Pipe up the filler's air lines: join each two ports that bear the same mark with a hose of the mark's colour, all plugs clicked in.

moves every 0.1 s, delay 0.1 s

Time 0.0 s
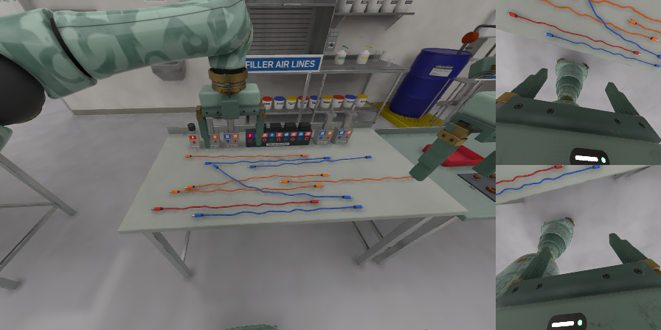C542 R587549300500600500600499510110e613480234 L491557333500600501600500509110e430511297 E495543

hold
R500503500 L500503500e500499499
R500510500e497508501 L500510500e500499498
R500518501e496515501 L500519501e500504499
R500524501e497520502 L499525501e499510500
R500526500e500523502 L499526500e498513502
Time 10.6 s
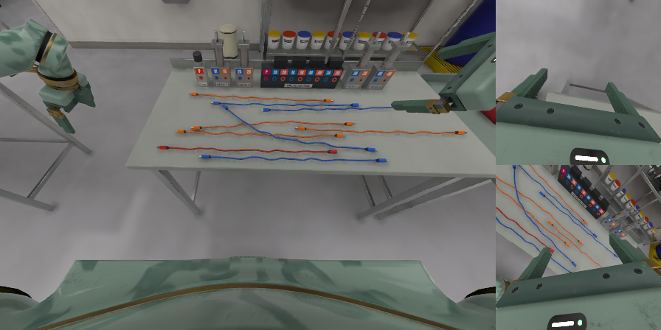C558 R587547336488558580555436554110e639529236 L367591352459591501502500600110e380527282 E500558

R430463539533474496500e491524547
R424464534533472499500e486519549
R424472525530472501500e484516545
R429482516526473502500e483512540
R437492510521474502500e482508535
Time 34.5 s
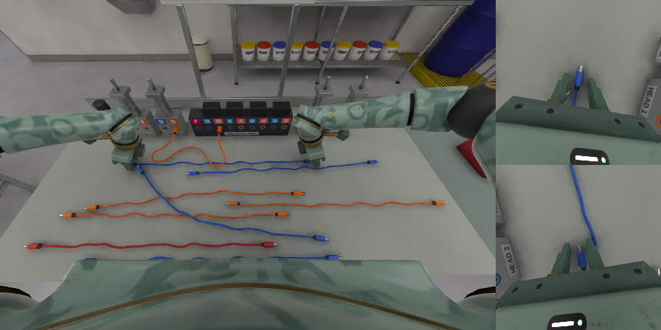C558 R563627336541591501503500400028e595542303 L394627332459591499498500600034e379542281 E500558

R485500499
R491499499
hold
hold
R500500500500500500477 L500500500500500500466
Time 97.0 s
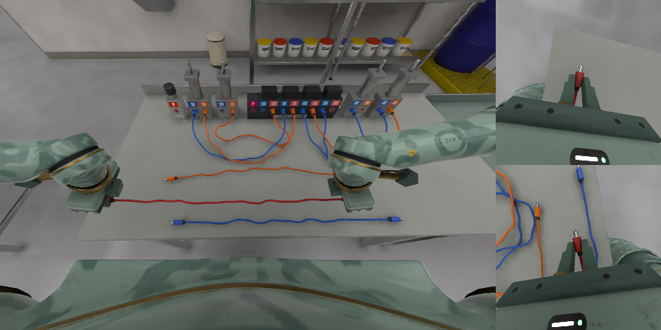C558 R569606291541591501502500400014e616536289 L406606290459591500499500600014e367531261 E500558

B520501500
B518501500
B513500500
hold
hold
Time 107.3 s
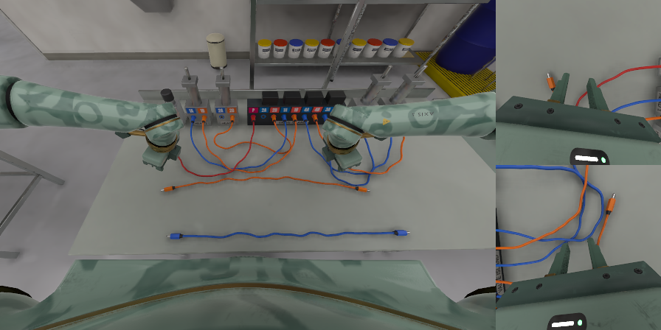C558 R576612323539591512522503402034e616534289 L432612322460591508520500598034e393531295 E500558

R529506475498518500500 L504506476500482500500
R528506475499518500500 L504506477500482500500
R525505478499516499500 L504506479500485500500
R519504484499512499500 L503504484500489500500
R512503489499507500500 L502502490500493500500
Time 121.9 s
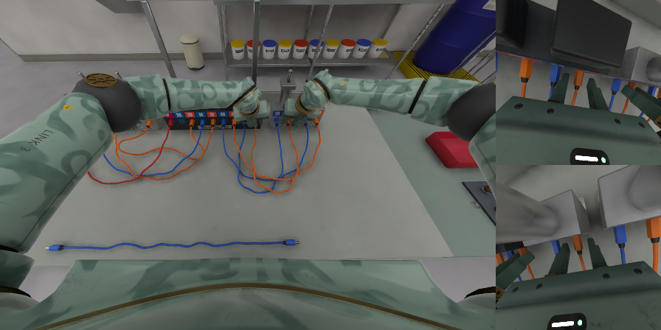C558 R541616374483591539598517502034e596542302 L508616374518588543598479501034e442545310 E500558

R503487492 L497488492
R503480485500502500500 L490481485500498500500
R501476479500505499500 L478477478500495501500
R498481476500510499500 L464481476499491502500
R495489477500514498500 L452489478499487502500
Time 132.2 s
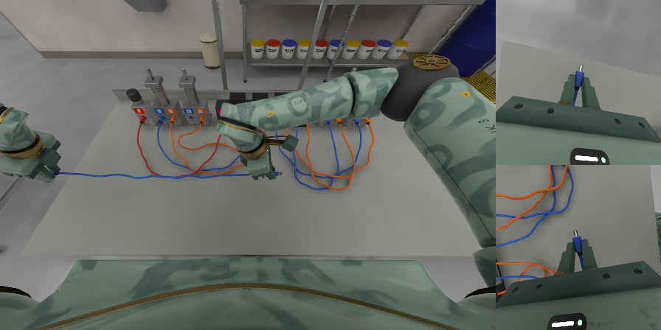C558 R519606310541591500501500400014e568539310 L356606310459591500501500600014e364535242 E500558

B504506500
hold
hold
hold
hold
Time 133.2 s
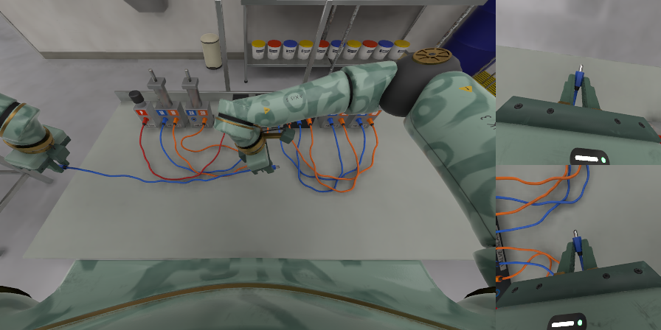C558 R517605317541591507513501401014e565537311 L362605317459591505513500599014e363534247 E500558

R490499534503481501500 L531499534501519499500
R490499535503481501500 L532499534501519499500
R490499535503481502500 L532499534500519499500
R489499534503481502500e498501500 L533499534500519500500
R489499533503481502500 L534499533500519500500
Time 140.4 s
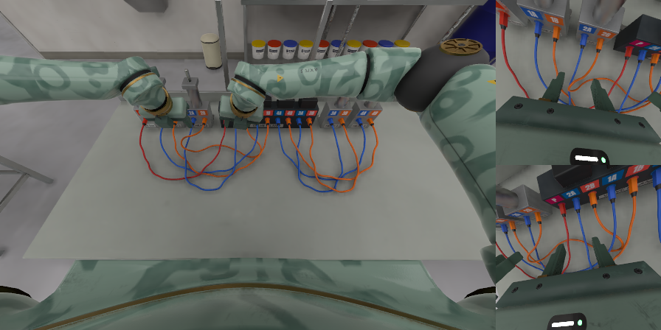C558 R491597352480589540598521503050e570534310 L446596351501592540600500500050e388525290 E500558

done
